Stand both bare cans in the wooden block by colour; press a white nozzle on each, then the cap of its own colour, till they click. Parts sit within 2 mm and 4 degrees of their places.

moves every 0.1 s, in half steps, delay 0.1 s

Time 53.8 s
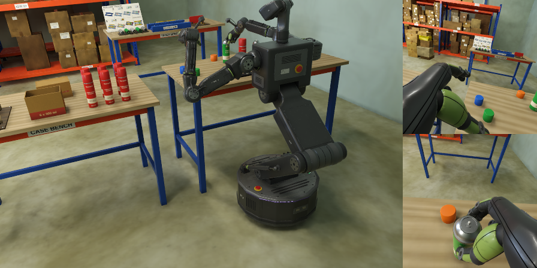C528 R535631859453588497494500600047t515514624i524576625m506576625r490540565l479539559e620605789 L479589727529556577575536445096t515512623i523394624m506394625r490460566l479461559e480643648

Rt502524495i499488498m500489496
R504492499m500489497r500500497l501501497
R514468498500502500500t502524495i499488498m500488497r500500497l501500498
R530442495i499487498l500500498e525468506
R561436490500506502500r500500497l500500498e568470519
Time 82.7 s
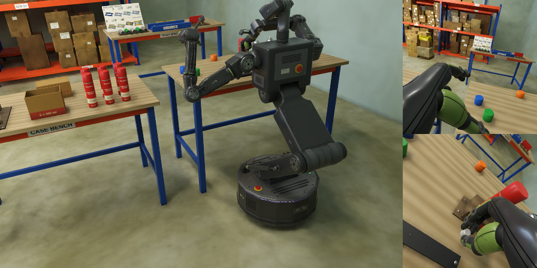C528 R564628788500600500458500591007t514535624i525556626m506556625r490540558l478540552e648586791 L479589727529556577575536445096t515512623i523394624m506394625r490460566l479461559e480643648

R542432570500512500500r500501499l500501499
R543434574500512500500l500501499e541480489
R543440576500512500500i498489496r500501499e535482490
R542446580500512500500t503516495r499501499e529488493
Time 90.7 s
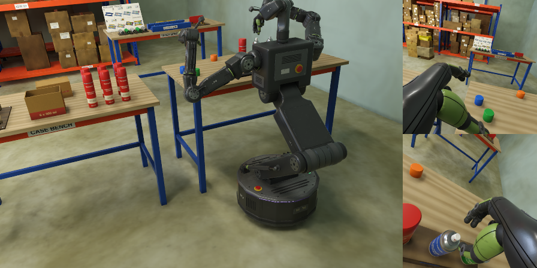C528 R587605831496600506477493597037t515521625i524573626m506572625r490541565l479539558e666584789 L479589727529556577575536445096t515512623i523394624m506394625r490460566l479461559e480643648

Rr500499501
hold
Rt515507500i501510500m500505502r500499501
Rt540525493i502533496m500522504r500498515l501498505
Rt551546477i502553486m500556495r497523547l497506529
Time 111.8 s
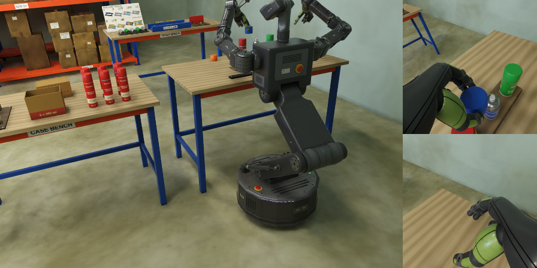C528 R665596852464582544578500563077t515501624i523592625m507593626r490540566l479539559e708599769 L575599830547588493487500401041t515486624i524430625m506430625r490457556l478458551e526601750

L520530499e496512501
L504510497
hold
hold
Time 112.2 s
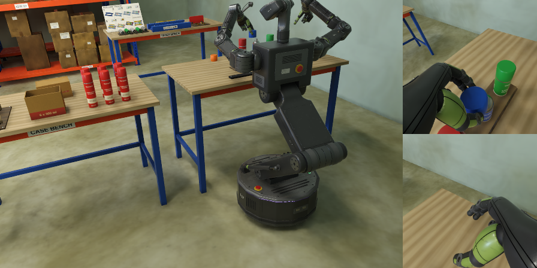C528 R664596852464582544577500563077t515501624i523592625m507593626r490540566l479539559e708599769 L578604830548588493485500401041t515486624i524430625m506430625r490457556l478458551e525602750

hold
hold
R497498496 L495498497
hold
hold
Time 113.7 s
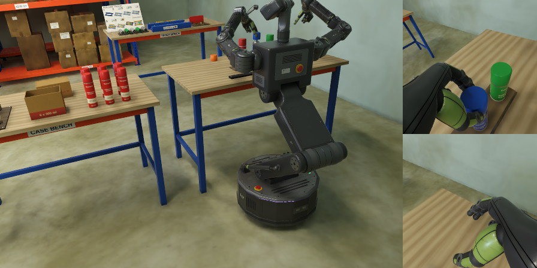C528 R664596852464582544577500563077t515501624i523592625m507593626r490540566l479539559e707599769 L586611833546589495485503401039t516485624i523430625m507431625r490457556l478458551e525602750

L497530496e490516500
L499526496e494514501
L499534496e496520503
L500540498
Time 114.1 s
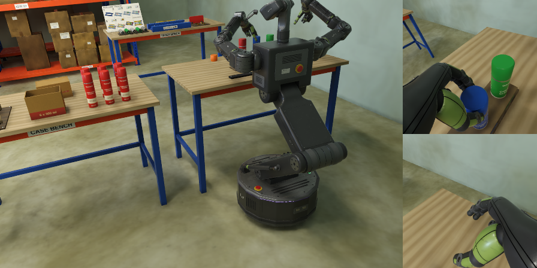C528 R664595851464582544577500563077t515501624i523592625m507593626r490540566l479539559e707599769 L585615833547588497485504401041t517486624i524430626m507431625r490457556l478458551e523604750

L502548498
L502548498
L503542495
L504520497
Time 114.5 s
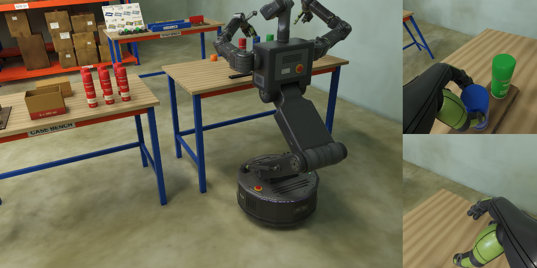C528 R664595851464582544577500563077t515501624i523592625m507593626r490540566l479539559e708599769 L585616833548588498485505401042t519487624i524429626m507431624r490457556l478458551e522606750

L504500497
L504490497
L501486496
L499484494
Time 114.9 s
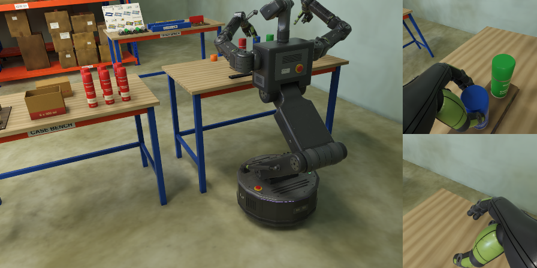C528 R664596852464582544578501563077t515501624i523592625m507593626r490540566l479539559e707599769 L585615834546589495485503401043t517487624i523429626m507430624r490457556l478458551e524604750

hold
hold
Lt506447480i497529490
L499496496t504458488i498522493m499520493
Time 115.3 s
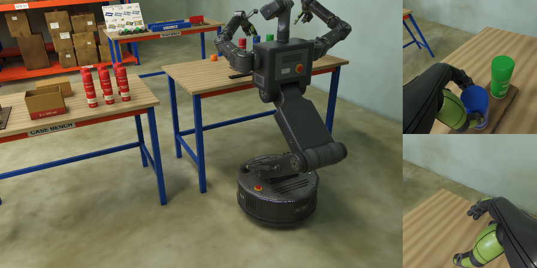C528 R664596852464582544577500563077t515501624i523592625m507593626r490540566l479539559e708599769 L585614833546589496485503401043t516488624i524429626m507430625r490457556l478458551e524603750

L499504496t501485498i499508498m500507498
L499512496t500501500i499499500m500499500
L497508496t500503500i499497500m500497500
L497502496t500504499i500495500m500495500
Lt500510499i500483499m500483500r500502503l501502502
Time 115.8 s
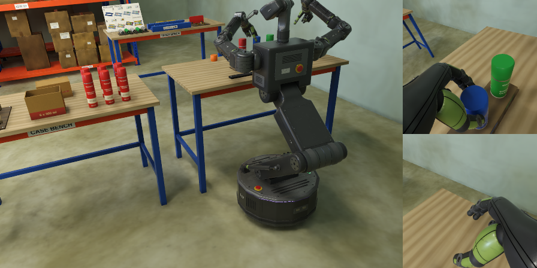C528 R664596852464582544577500563077t515501624i523592625m507593626r490540566l479539559e708599769 L585616833546589496485503401049t516491624i523426626m507427625r490457556l478458551e524604750

L498494498t500512499i500480499m499477500r500501503l500501503
L489476498t499507500i500486499m499484500r500502506l501502506
L477456498t499501501i500495500m499494500r500501503l500501503
L457444499m500501500r500500502l501502503
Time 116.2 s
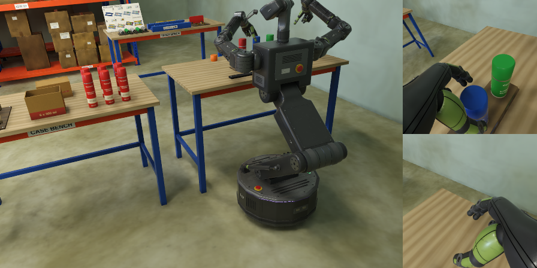C528 R664596852464582544577500563077t515501624i523592625m507593626r490540566l479539559e708599769 L584613833546589495485503401080t515501624i523407625m506406625r490459561l478460555e524602750

L439444500t500498500r500500502l501501503
L424456507
L419470511t500499500r500500502l500500502
L429486512r500500502
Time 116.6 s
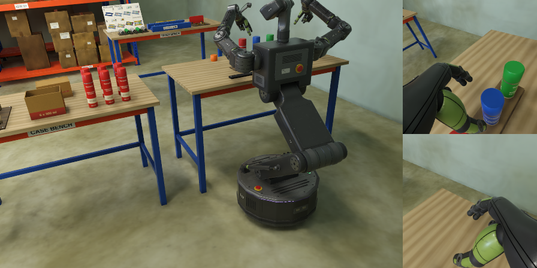C528 R664596852464582544577500563077t515501624i523592625m507593626r490540566l479539559e708599769 L570603835546589495485503401077t515499624i523408626m506408625r490459563l479461559e523596748

L445496509
L470500505
L490498500r500501501
hold
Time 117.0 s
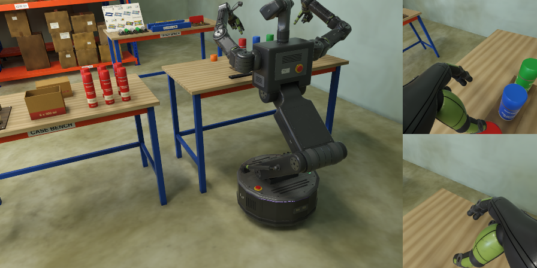C528 R664596852464582544577500563077t515501624i523592625m507593626r490540566l479539559e708599769 L561602837546588495485503401076t515499624i523408626m506408625r490459565l479461559e524594748

L499498496
hold
hold
hold
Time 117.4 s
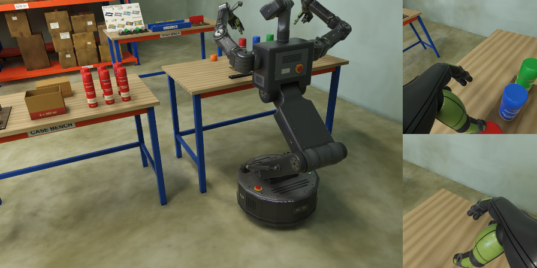C528 R664596852464582544577500563077t515501624i523592625m507593626r490540566l479539559e708599769 L561602837546589495485503401076t515499624i523408626m506408625r490460566l479461559e523594748

hold
hold
hold
hold
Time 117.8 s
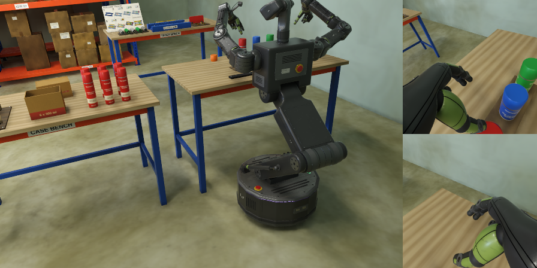C528 R664596852464582544577500563077t515501624i523592625m507593626r490540566l479539559e708599769 L561602837546589495485503401076t515499624i523408626m506408625r490460566l479461559e523594748

done
